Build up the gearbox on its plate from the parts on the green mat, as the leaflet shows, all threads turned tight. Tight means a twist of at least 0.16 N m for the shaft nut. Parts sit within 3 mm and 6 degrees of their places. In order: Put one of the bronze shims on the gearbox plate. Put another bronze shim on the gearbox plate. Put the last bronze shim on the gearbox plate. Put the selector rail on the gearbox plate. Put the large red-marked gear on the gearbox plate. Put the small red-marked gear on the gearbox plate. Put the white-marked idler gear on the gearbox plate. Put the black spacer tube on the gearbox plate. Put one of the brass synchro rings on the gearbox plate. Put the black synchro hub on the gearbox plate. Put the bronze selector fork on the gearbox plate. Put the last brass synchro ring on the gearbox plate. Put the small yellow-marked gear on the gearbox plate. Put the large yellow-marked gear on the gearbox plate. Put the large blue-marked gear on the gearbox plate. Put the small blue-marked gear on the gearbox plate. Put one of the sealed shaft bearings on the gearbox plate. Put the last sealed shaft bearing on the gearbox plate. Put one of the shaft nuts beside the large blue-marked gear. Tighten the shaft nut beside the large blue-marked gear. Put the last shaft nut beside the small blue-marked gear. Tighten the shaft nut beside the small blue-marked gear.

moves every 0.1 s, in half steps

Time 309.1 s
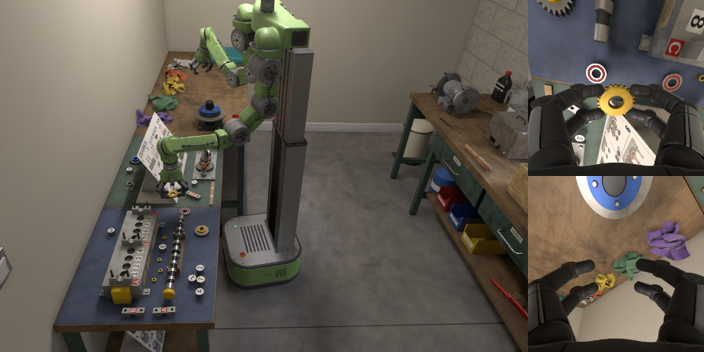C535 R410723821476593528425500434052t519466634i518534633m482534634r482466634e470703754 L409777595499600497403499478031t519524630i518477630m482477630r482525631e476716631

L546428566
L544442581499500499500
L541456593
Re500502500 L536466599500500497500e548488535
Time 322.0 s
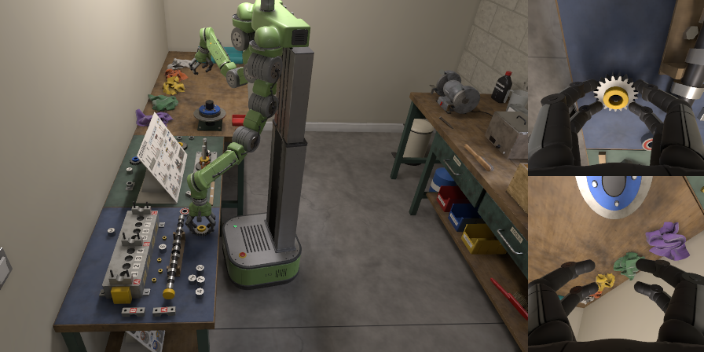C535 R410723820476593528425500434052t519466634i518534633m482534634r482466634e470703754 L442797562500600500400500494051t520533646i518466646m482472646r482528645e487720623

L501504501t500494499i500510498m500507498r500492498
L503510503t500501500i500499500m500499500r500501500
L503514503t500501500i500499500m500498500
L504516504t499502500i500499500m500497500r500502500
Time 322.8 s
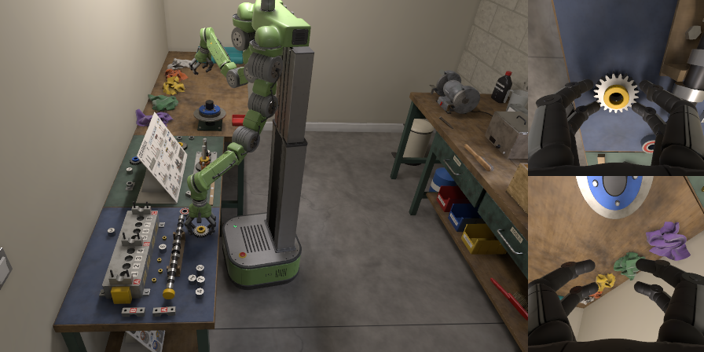C535 R410723821476593528425500434052t519466634i518534633m482534634r482466634e470703754 L442800563500600501400500494068t519542646i518458646m482463646r482537646e486720622

Lt499502500i500498500m500482502r500516501
L501502499m500496500r500506500
Lm500502500
Li500502501m500504501r500499501
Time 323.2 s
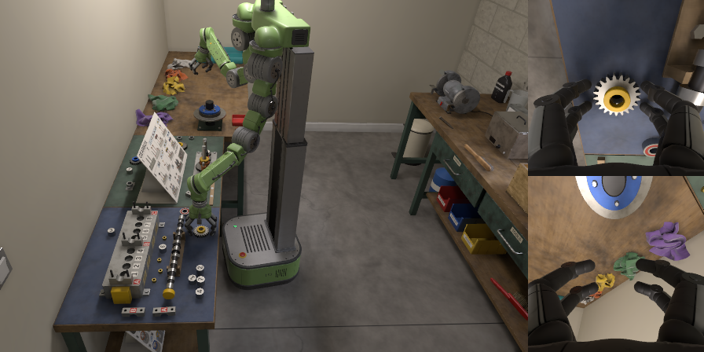C535 R410723821476593528425500434052t519466634i518534633m482534634r482466634e470703754 L442800562500600500400500494069t518543646i518457646m482455646r482546646e486720622

Lt500497501i500503501
L501500501t500491500i500509500m500507500r500491500
L500500500t500488500i500512500m500512500r500489500
Lt500488500i500512500m500512500r500489500
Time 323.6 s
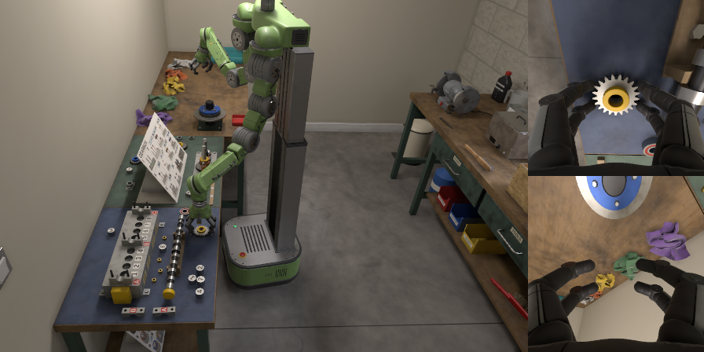C535 R410723821476593528425500434052t519466634i518534633m482534634r482466634e470703754 L442800562500600500400500494057t518536647i518463647m482463647r482539647e486720622

Lt500502500i500500501m500512500r500488500
Li500500499m500499500r500488500
Lt500493498i500508498m500507498r500494498
Lt500481496i500523494m500521494r500480494
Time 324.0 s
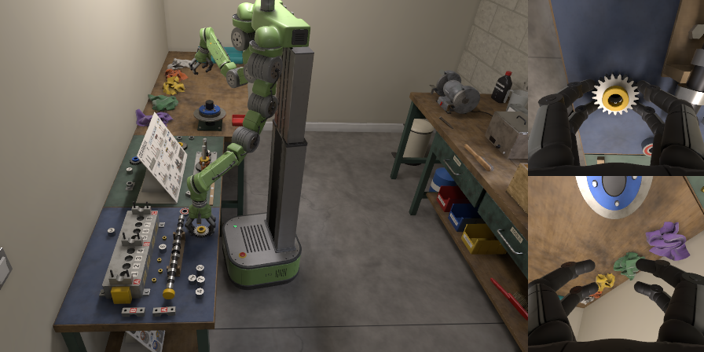C535 R410723821476593528425500434052t519466634i518534633m482534634r482466634e470703754 L442800562500600500400500494056t518536646i518463646m482466647r482533647e486720622

Lt500473492i500536489m500535488r500468488
Lt500472492i500539487m500537487r500465487
hold
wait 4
L501496499
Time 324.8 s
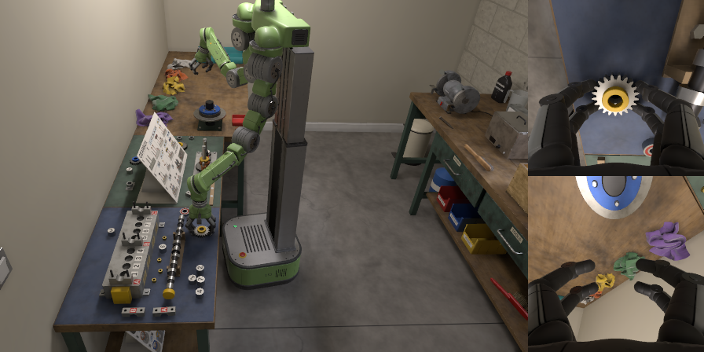C535 R410723821476593528425500434052t519466634i518534633m482534634r482466634e470703754 L442800562500600500400500494053t518534646i518464646m482468646r482532646e486720623

L501492499
L501486499
L501482501
L501484501
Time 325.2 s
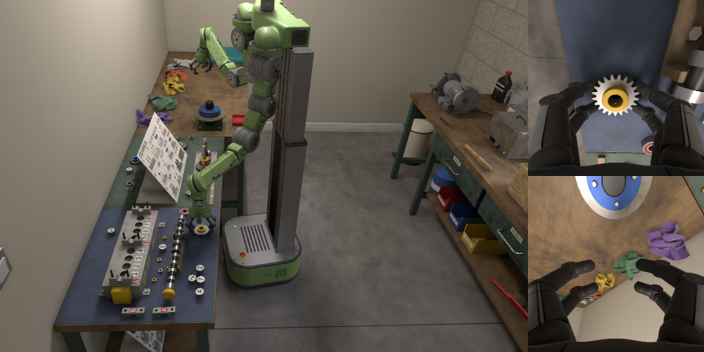C535 R410722820476593528425500434052t519466634i518534633m482534634r482466634e470703754 L442798562500600500400500494053t518534646i518464646m482468646r482532646e487720623

L501490501
hold
hold
L497490508
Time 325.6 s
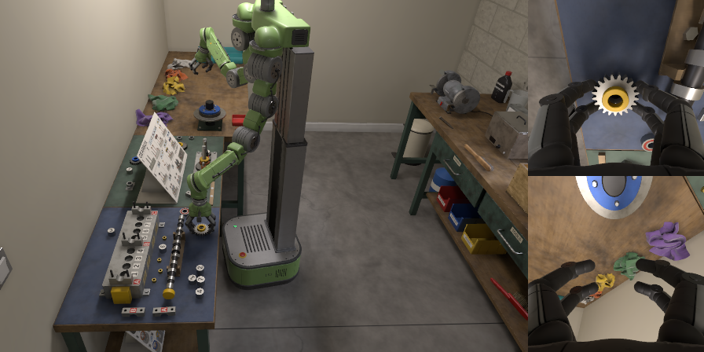C535 R410723821476593528425500434052t519466634i518534633m482534634r482466634e470703754 L442797562500600500400500494053t518534646i518464646m482468646r482532646e487720623

L493480520
L486464532
L481452544501498499500
L472440558503496500500
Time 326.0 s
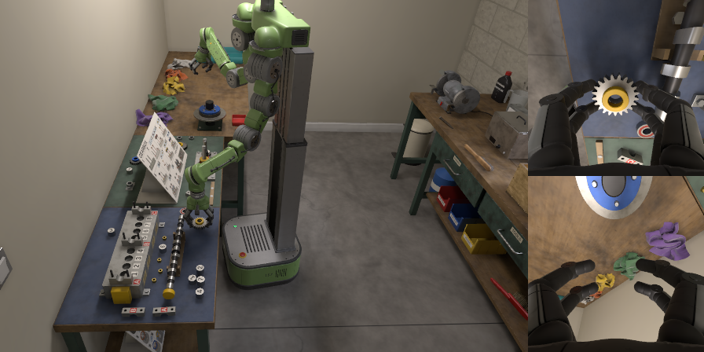C535 R410722820476593528425500434052t519466634i518534633m482534634r482466634e470703754 L439791568500600501400500493053t518534646i518464646m482468646r482532646e488720627

L467432571504496502500
L464430576506496500500
L461430579504496499500
L461430582504494499500
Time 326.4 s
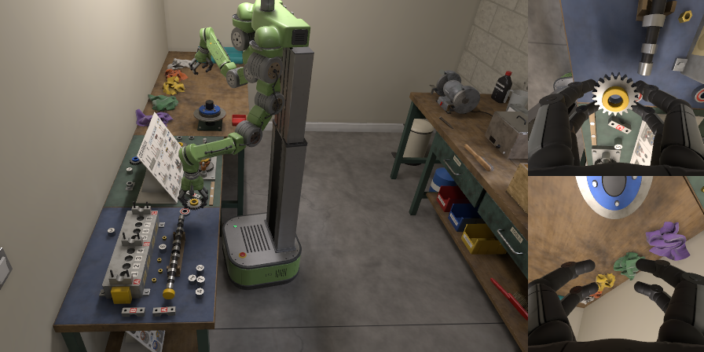C535 R410723821476593528425500434052t519466634i518534633m482534634r482466634e470703754 L431777584500600503400500490053t518534646i518464646m482468646r482532646e489718633

L462430583506494500500
L460434584504492502500
L460438587504490502500
L460446593506490500500
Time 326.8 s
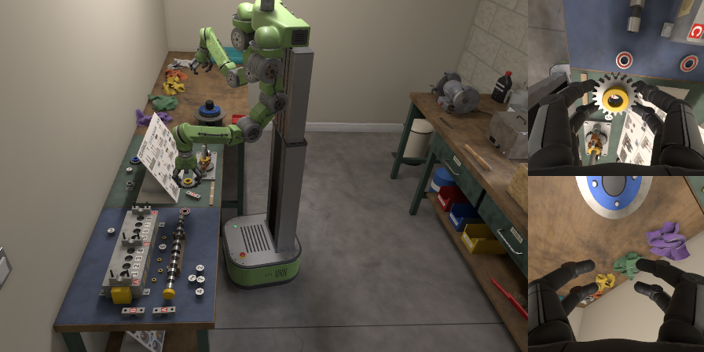C535 R410723821476593528425500434052t519466634i518534633m482534634r482466634e470703754 L423763603499600505401500484053t518534646i518464646m482468646r482532646e489715637

L460452596506488500500
L461464600504484499500
L464472603503484500500
L469482606501484501500
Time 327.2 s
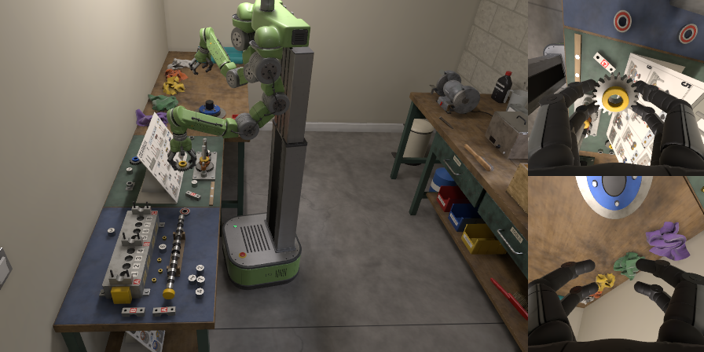C535 R410723821476593528425500434052t519466634i518534633m482534634r482466634e470703754 L414755624499600507403500474053t518534646i518464646m482468646r482532646e486714641

L479492608501484501500
L490498611503488500500
L503498613500494500500
L513494612500500500500
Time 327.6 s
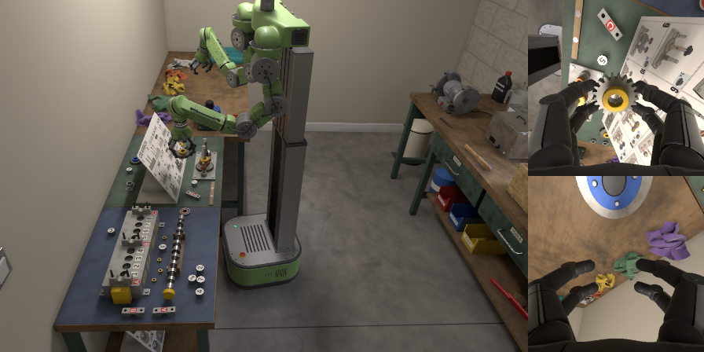C535 R410723821476593528425500434052t519466634i518534633m482534634r482466634e470703754 L411755648498600506406500466053t518534646i518464646m482468646r482532646e486716646

L524488610499506499500
L533482608499512499500
L540480604497516500500
L543480601497520500500
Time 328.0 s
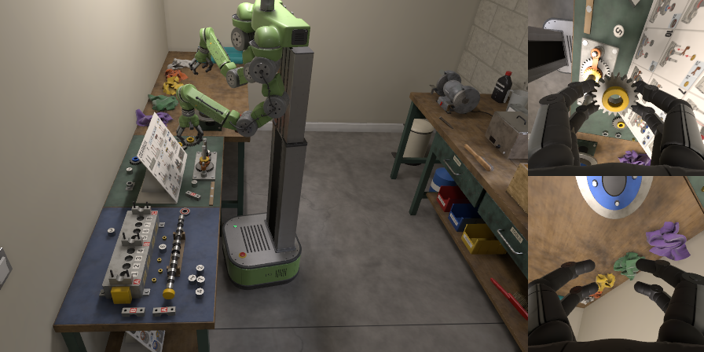C535 R410723821476593528425500434052t519466634i518534633m482534634r482466634e470703754 L418752672499600503404500473053t518534646i518464646m482468646r482532646e489715650

L548482600497524497500
L550494597497526497500
L550510587497524500500
L537528561497518500500
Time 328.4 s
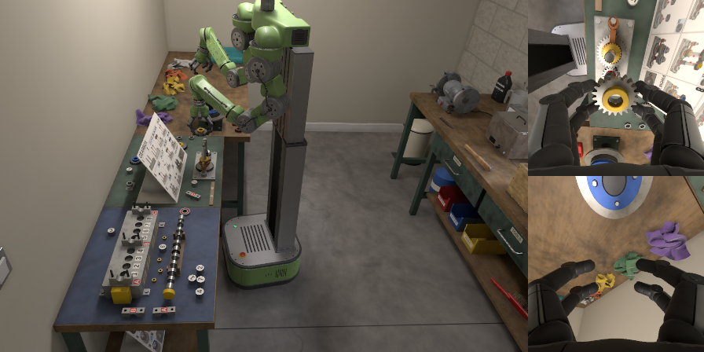C535 R410723821476593528425500434052t519466634i518534633m482534634r482466634e470703754 L428751692500600500401500490053t518534646i518464646m482468646r482532646e490714654

L520538531500510500500
L509526510501504499500
hold
hold
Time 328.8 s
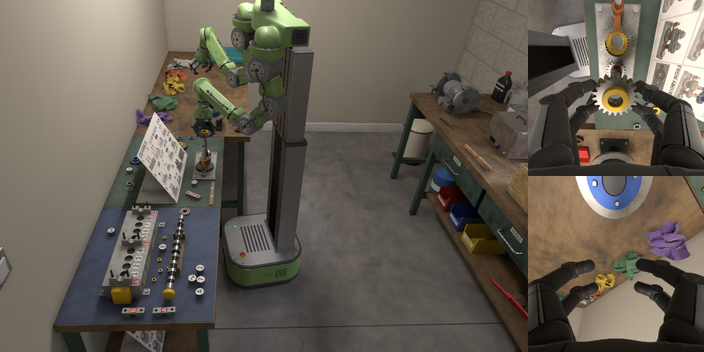C535 R410723821476593528425500434052t519466634i518534633m482534634r482466634e470703754 L430757697500600499400500495053t518534646i518464646m482468646r482532646e491717655

L503498497
R504496499
L501512499
L500526497
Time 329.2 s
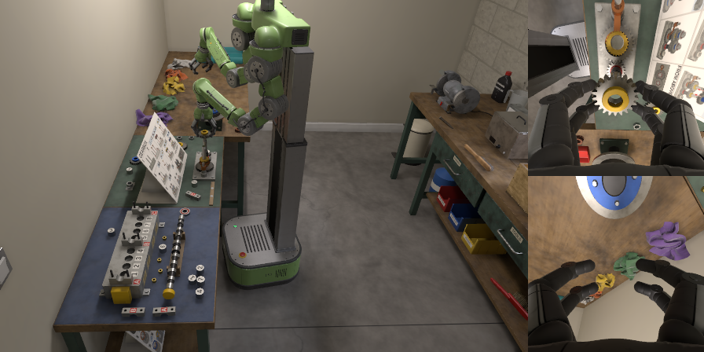C535 R410722821476593528425500434052t519466634i518534633m482534634r482466634e470703754 L430758697501600500400500495053t518534646i518464646m482468646r482532646e491718655

L500528497
L503522497t500473491r500466489
L503520497
L501526499
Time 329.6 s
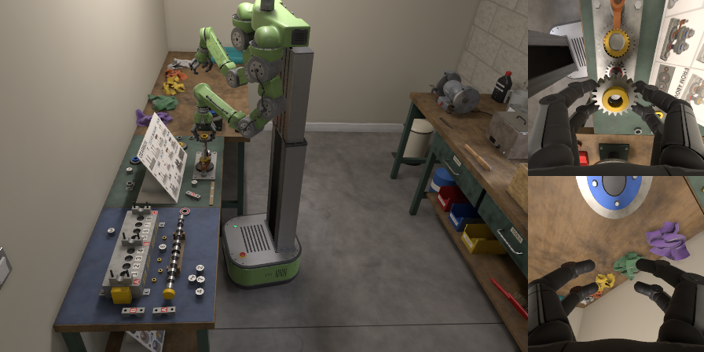C535 R410722821476593528425500434052t519466634i518534633m482534634r482466634e470703754 L430764697501600500400501495053t518534646i518464646m482468646r482532646e492721655

L501542499
L503554497
L503556497
L501548499
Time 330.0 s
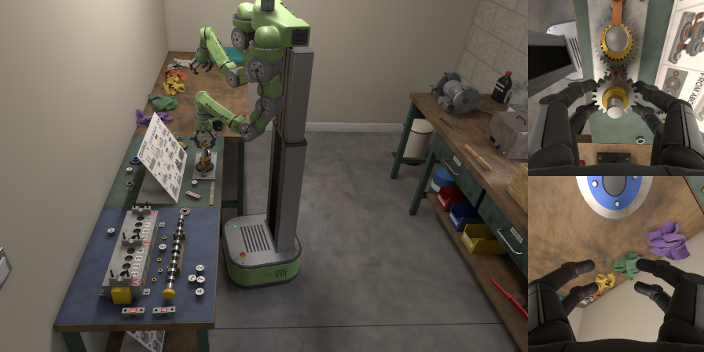C535 R410722821476593528425500434052t519466634i518534633m482534634r482466634e470703754 L430775697501600499400501495053t518534646i518464646m482468646r482531646e493724654

L503536497
L503524497
hold
hold
